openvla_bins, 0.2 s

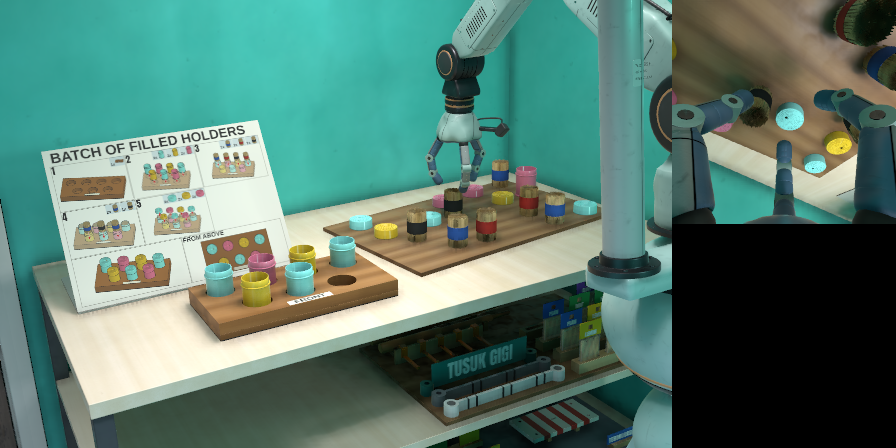R 258 -93 1741, 4 93 37, -80 25 -54, 66, tips 0 -41 146, 35 20 146, -35 21 147. Base. Camera 602, -5 -94 -33

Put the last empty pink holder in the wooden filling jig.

157 117 154 128 132 129 118 128 128 128 128 128 128 128 128 128 128 128 128
